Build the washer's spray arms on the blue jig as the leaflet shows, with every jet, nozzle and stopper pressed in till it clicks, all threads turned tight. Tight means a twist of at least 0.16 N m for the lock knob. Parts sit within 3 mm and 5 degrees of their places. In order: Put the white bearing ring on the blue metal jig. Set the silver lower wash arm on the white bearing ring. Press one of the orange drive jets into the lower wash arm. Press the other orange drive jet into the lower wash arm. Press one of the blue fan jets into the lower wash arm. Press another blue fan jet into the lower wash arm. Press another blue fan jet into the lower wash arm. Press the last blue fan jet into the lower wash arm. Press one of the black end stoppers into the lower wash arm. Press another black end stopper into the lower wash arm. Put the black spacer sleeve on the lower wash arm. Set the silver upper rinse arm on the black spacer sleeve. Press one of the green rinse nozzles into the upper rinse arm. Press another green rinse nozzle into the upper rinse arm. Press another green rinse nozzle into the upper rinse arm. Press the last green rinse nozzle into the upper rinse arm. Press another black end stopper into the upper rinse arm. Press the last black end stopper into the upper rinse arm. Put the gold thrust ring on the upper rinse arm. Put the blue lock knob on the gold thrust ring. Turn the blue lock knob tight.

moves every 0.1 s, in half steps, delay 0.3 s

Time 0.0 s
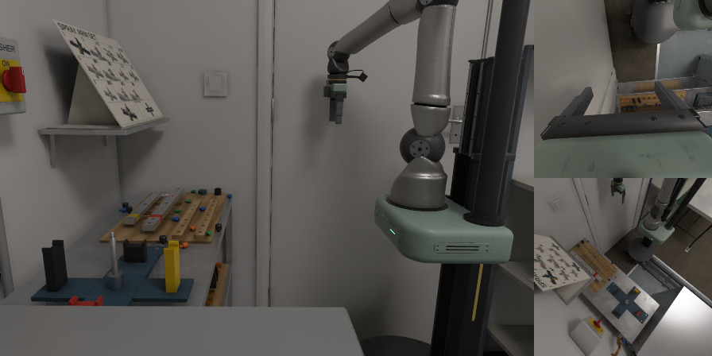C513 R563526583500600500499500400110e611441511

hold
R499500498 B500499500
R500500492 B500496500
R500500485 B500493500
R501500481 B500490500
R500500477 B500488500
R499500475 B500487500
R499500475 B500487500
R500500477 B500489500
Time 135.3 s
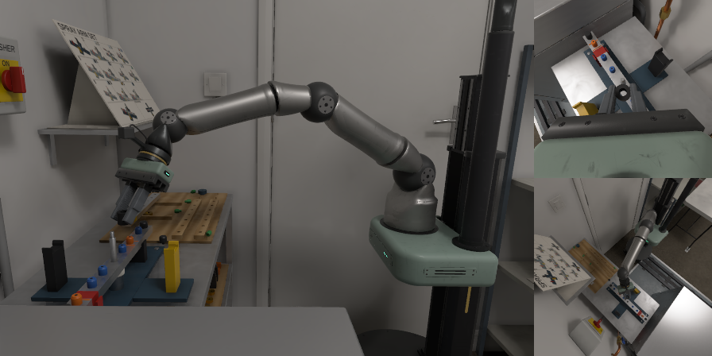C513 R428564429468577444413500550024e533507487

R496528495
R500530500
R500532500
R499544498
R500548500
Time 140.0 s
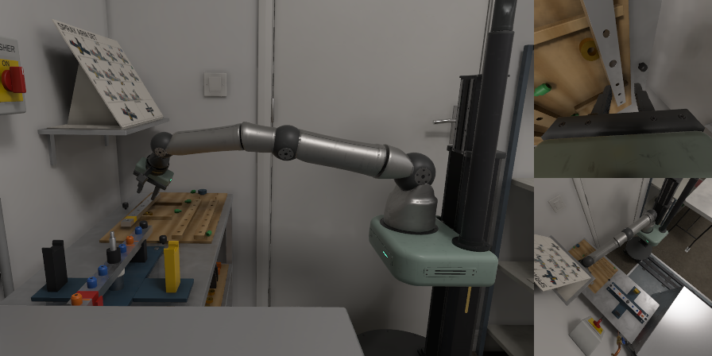C513 R403586554459578547412453501039e516535513

R506514500
R511524501
R506528500501498502500
R498526501
R494522500500500500500
R492518500
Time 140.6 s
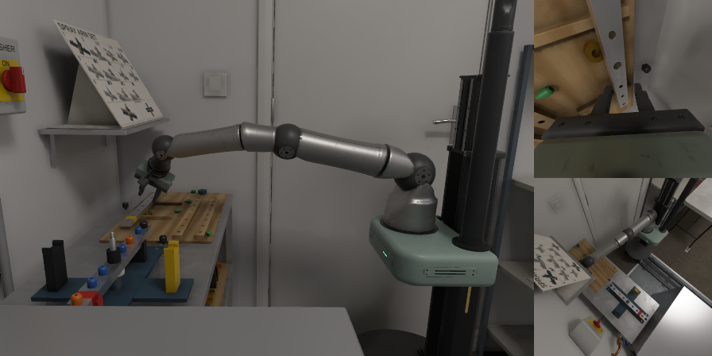C513 R404588554459578547412453501039e517534511

R496510499
hold
hold
R498500501500500500461
hold
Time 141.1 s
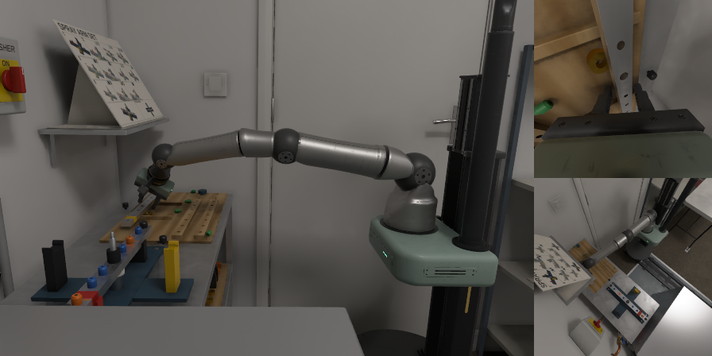C513 R403594554459578547412453500039e516537512

hold
hold
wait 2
R500486500
R500472500
R500464500
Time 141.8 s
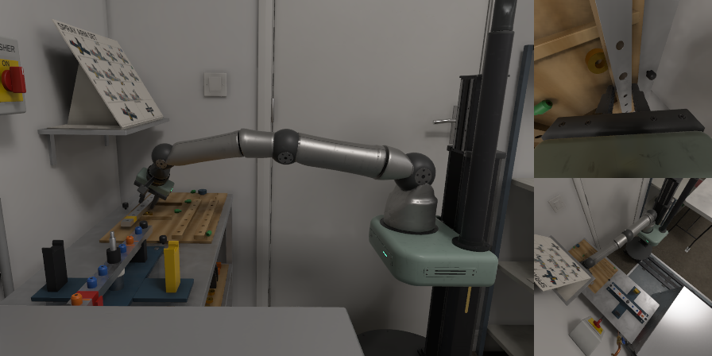C513 R403594554459578547412453500030e516538512

R500466500
R500468500
R502474499
R500486500
hold
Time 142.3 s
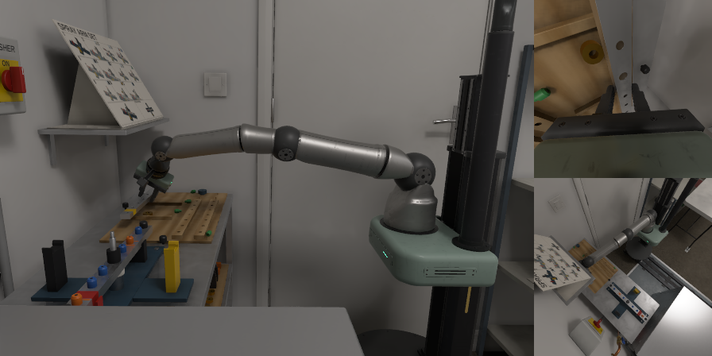C513 R403587554459578547412453500030e516535513

hold
hold
R502478499
R506458498
R524450495
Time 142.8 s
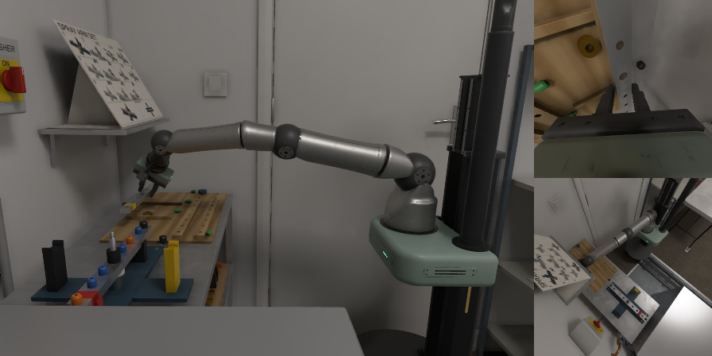C513 R403584554459578547412453500030e517534513

R543460490
R556462476500496500500
R555470460500490500500
R544476434500480500500
R527482411499472498500
